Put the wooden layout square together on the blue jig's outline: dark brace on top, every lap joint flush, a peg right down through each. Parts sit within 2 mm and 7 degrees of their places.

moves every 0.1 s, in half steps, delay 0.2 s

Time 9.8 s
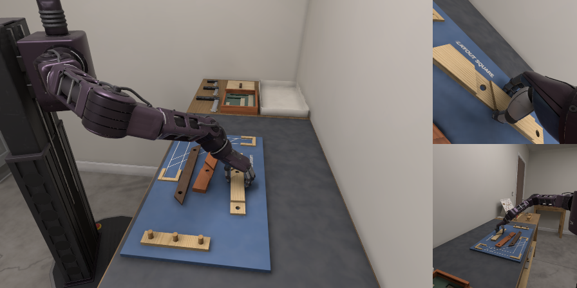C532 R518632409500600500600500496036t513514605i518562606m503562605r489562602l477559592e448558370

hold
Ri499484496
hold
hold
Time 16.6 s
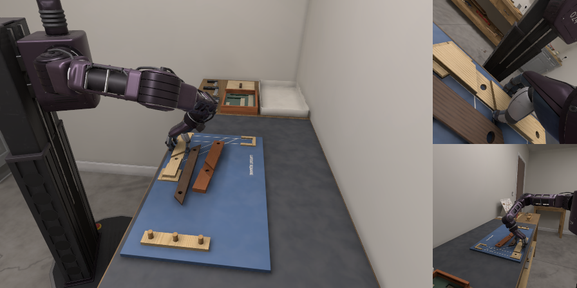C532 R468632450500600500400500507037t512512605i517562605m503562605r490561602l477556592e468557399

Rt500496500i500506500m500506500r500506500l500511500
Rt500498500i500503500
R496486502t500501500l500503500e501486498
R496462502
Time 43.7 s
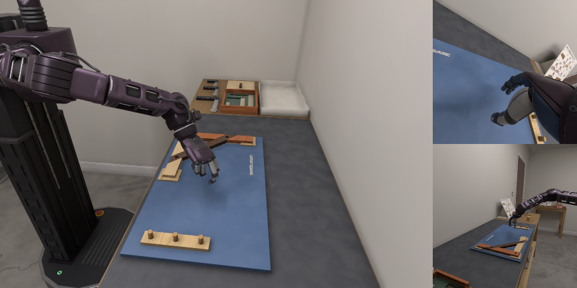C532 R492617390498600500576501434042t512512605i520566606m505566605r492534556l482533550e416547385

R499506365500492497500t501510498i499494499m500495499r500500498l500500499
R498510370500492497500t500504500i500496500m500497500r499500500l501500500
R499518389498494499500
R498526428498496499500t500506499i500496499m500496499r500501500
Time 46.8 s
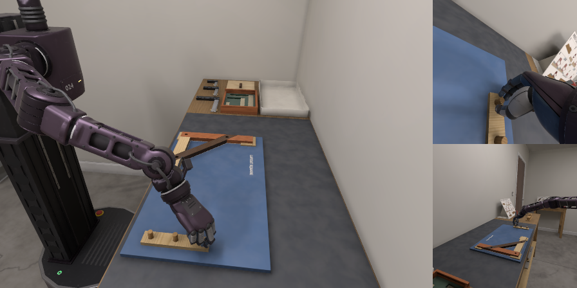C532 R492628352499600500580501441014t513526604i520553605m505552605r492534556l483533550e411562379

Rt500504500
Rt500503499i500497499m500498499r500500499l500500499
Rr500500497l500500498
Rt501504499i499495499m500497499
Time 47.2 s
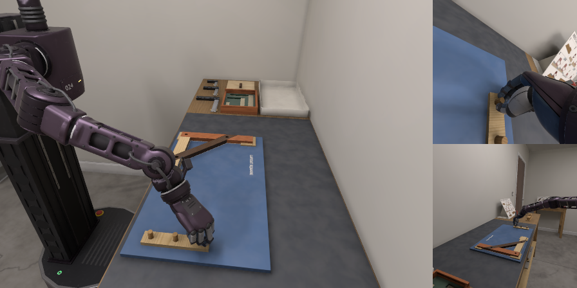C532 R492628352499600500580501440007t512529604i520549606m505548605r492534556l483533550e411562380

Ri499496499l500500498
Rr500500498
Rm500499500l500501499
hold
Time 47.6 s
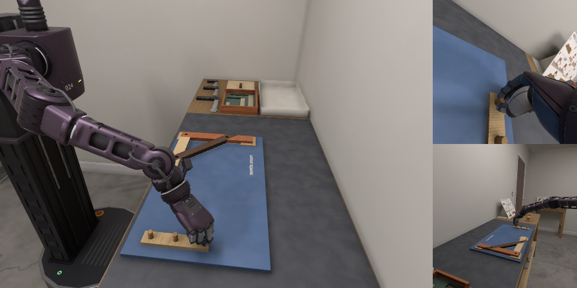C532 R492628352499600500580501440006t512529604i520548606m505546605r492534553l482533548e411562380

R499488502
R499468502
R500456521500496500500
R505456556498490499500
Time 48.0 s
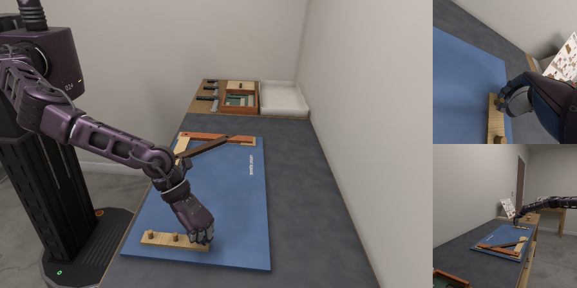C532 R492627352499600500580501440006t512529604i520548606m505546605r492534552l482534547e411561379

R512462594498484499500
R517470622498482499500
R518478636500478500500e516474516
R519484642501476498500e525476523
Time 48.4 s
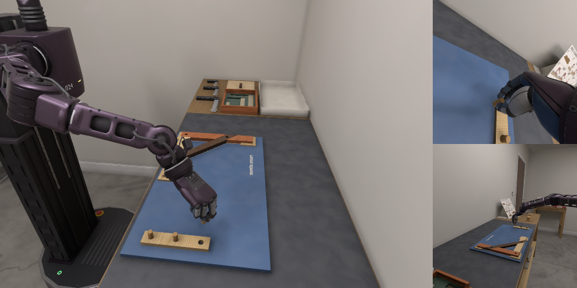C532 R494619365500600500585500447006t512529604i520548606m505546605r492534552l482534547e409556378

R520488640501476498500t502506498r500501499l500500499
R519492639498478499500
R520490640498478499500t502505499
R519494639500478497500t502504499e541492551
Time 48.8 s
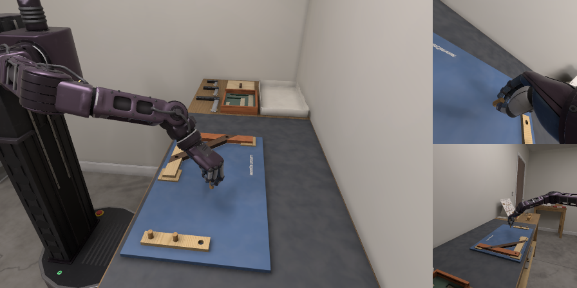C532 R499616397501600499593499463005t512529604i520548606m505546605r492535551l482534546e416551384

R520496640501476498500
R519496639501476498500
R520498637501476498500
R519500639500476497500e543506579
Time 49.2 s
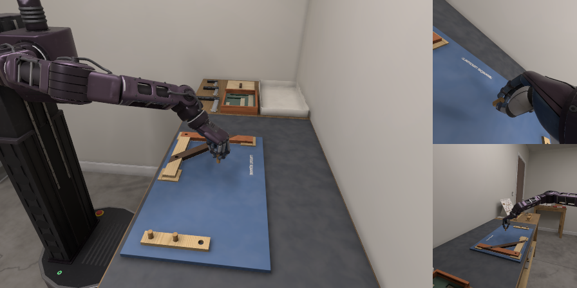C532 R503615424502600499598498478005t513529604i520548606m505546605r492535551l482534546e424551396

R519502639500478497500e541506587
R520504640500478497500e535510592
R518510633500478497500e529520593
R516516626500478497500
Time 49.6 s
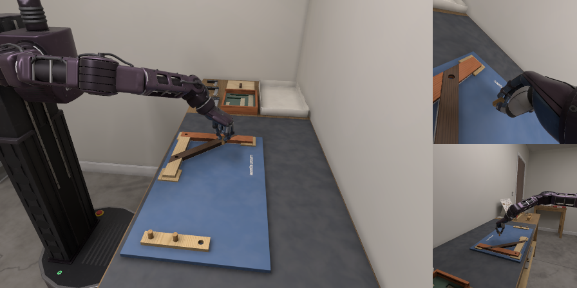C532 R507615449503600499600496492005t513529604i520548606m505546605r492535551l482534546e431552408

R513524600500484497500
R506534558501492498500
R502530523501496498500
R499518504
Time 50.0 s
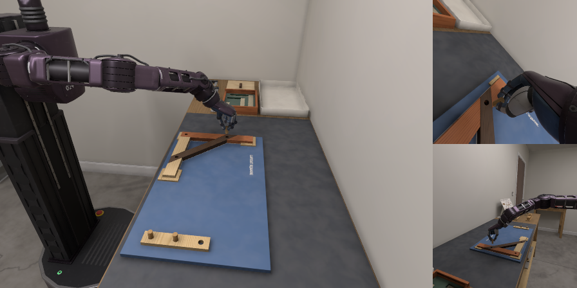C532 R511621473504600500600496506005t513529604i520548606m505546605r492535551l482534546e436559429

hold
hold
R499498502
hold
hold
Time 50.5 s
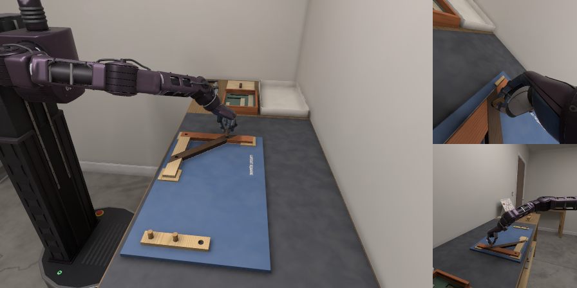C532 R511623473505600500600495506005t513529604i520548606m505546605r492535551l482534546e436561430

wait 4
R499502502
R499504502
R499508502
R499510502
hold
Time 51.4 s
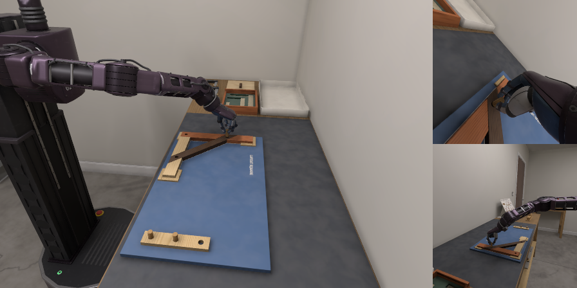C532 R511624473505600500600495506005t513529604i520548606m505546605r492535551l482534546e436561430

hold
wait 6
R497500500
hold
Rt500504499m500498499
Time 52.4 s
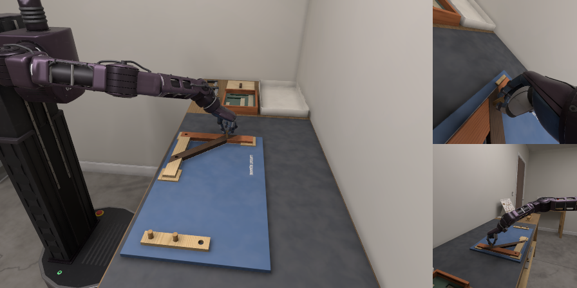C532 R511625473505600500600495506005t513529604i520548606m505546605r492535551l482534546e436562430

hold
hold
R499506502
R499512502
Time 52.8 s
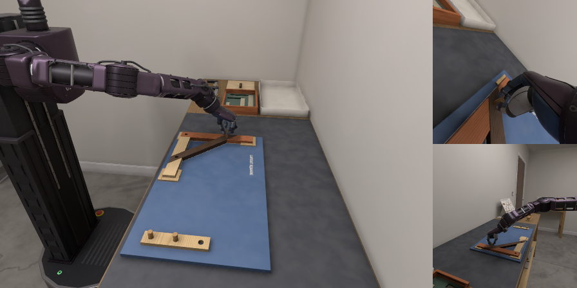C532 R511625473505600500600495506005t512529604i520548606m506545605r492535551l482534546e436562430

R499514502
R499512502
R499508502
hold
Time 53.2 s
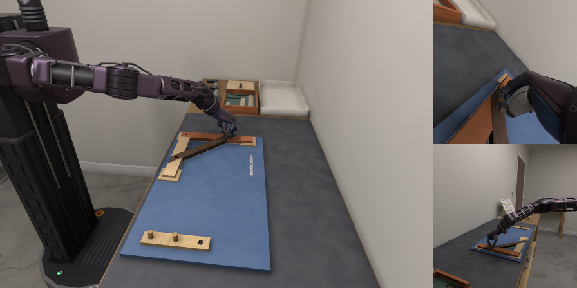C532 R511627473505600500600495506005t512529604i520548606m506545605r492535551l482534546e436563431

hold
Rt501503499i499497499m500499500
Rt500501500i500499500m500499500
Rt500499500i500501500m500501500
Rt500497500i500503500m500503500
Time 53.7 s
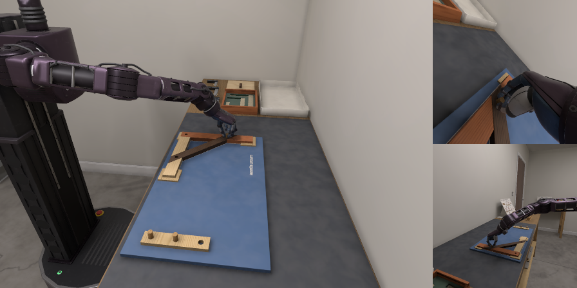C532 R511628473505600500600495506005t512529604i520548606m506545605r492535551l482534546e436564431

Rt500495500i500505500m500506500
Rt500489500i500511499m500514500r500500502l500500501
Rt500487500i500508499m500511500
Rt501488500i500505500m500506500l500500502
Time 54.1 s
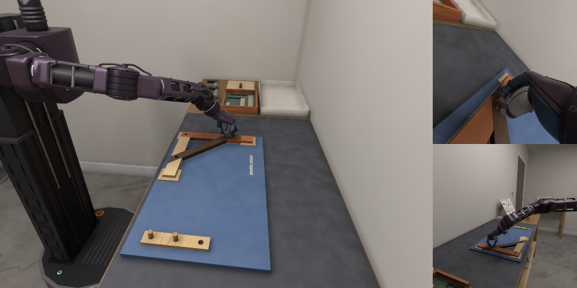C532 R511628473505600500600495506012t512527604i520552606m506550605r492535551l482534546e436564431

Rt501491500r500500502
hold
Ri500499500l500500501
Rt500498501r500499501l500500501
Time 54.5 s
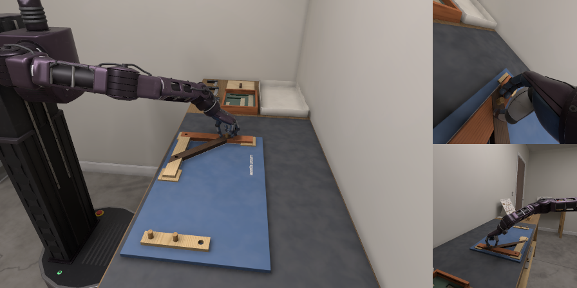C532 R511628473505600500600495506031t513516604i520559605m506558605r492535553l482534548e436564431

hold
Rt500499501r500499501l501499501
Rt500500501
hold
R499486502t500496500i500504500m500504500
R499458502t500495500
R494442482500502500500t500498500
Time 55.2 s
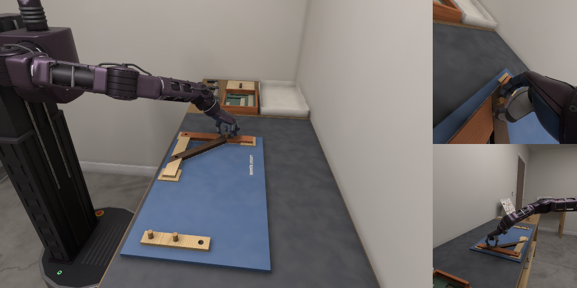C532 R511628473505600500600495507031t513515605i520559606m506559605r492534555l482533550e436564431

R483448449500504500500t500502500
R474464413500506500500t500503500e485460409
R468476386499508502500t500503500
R463484374500508503500t500507500i500495500m500496501
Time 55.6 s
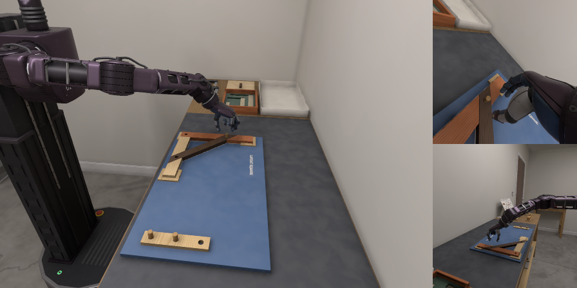C532 R509618464505600500600495504036t513514605i520562606m506562605r492534555l482533550e434556419

R462490368500508503500
R461492370500508503500t500503500i499498500m500499500e451482403
R461496367499508504500t500506499i499496499m500497499r500500499l500500499
R462496371500508503500t500501500i500499500m500499500r499500500l500500501
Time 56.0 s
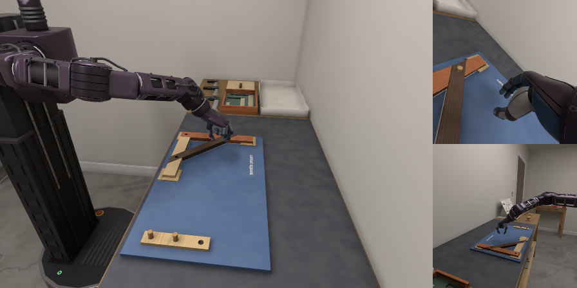C532 R501615437504600500600496498026t513520605i520558606m506559606r492534555l482533550e425552397

R462498371500508503500l500500501
R462500371499508502500t500498500r500500501e439498433
R462502371499508502500e440496441
R461502370499508502500e436496446
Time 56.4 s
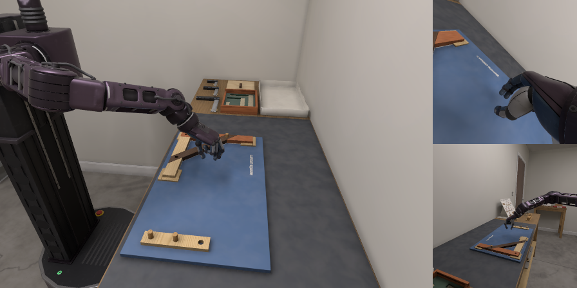C532 R495615414502600500600498493023t513522605i520557605m506558606r491534555l482533550e416551384

R461504370500508503500
R461506370500510503500
R464508370499510502500
R464512372499508502500
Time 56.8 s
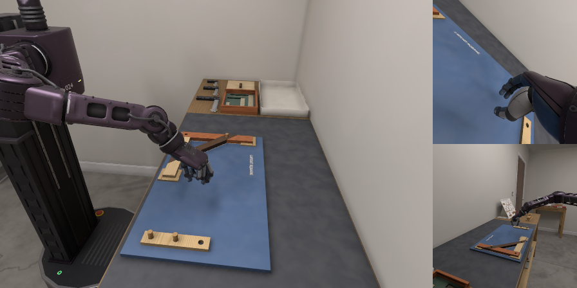C532 R487616387501600500599499488024t513521604i520557606m506558606r492534556l482533550e403551373

R464516375499508502500
R469522395499508502500
R479530429
R487526463
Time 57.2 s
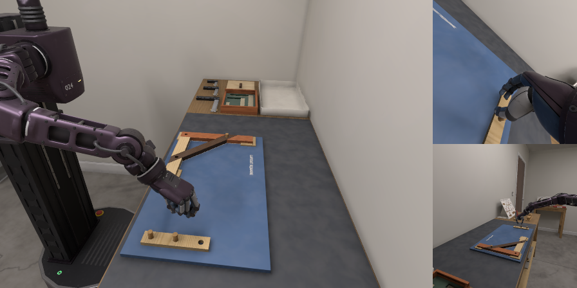C532 R480619361500600500598500482024t513521604i520557606m506558606r492534556l482533550e393554367

R495514488
R498502499
Re504494501
hold
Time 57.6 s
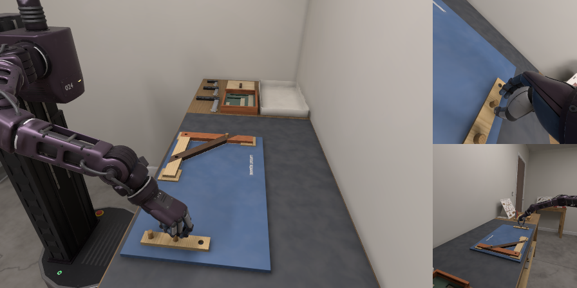C532 R477624354500600500598500481024t513521604i520557606m506558606r492534556l482533550e392558367

hold
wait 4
R499498504
hold
hold
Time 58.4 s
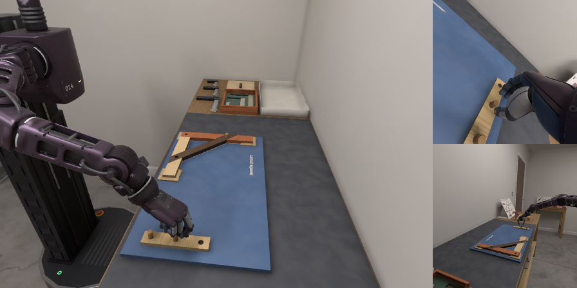C532 R478624354500600500598500480024t513521604i520557606m506558606r492534556l482533550e393557367

R497498503
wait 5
R497508503502502501500e498514499
R496518505
R498522506
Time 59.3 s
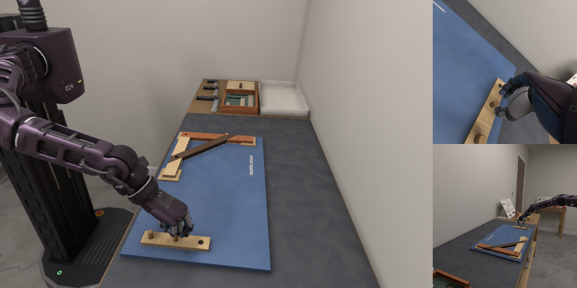C532 R478624354500600500598500480024t513521604i520557606m506558606r492534556l482533550e392557367

R499516504
R499512504
R499504502
hold
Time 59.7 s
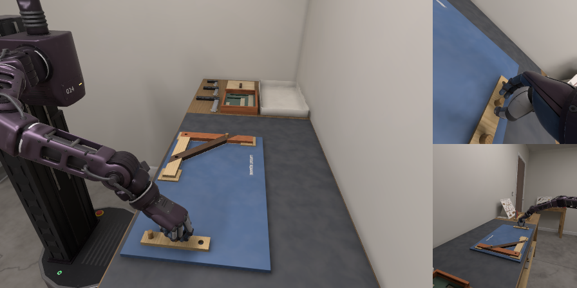C532 R477628354499600500598501480024t513521604i520557606m506558606r492534556l482533550e393560367

Rt500505500i500494500m500494500
hold
Rt500505500i500494500m500494500
Rt500504500i500494500m500494500
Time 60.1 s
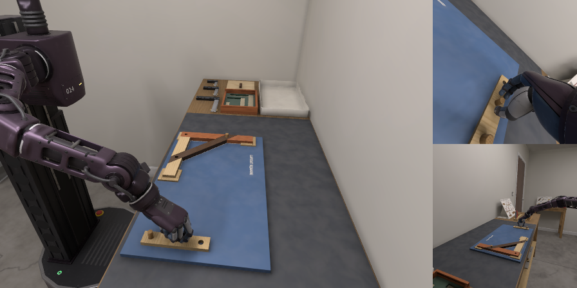C532 R477628354499600500598501480017t513524604i520553606m506554606r492534556l482533550e393560367

Rt500504500
Rt500504500
Rt500504499i499497499m499497499r500500499l500500499
Rt500505498i499496498m499497498r500500498l500500498
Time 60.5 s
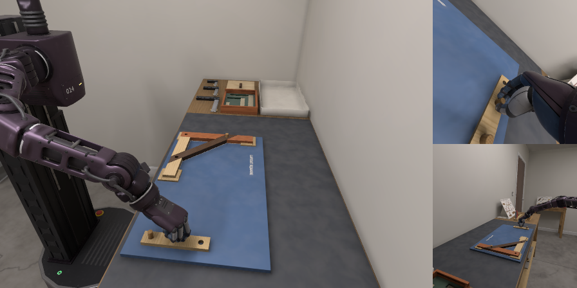C532 R477628354499600500598501480008t513528605i520548606m506549606r492534556l482533550e393560367

Rt500506498i499495498m500496498r500500497
Rl501500498
Rr500500498l501500498
Rt501505499r500500498
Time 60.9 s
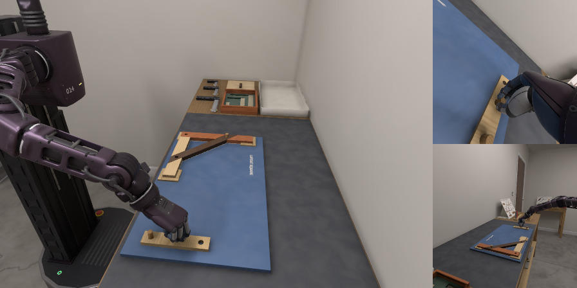C532 R477628354499600500598501480005t512529604i520547605m505547605r492534553l482533548e393560367

hold
hold
R497480503
R498460509500498500500i499497500m500498500r500501499l500501499
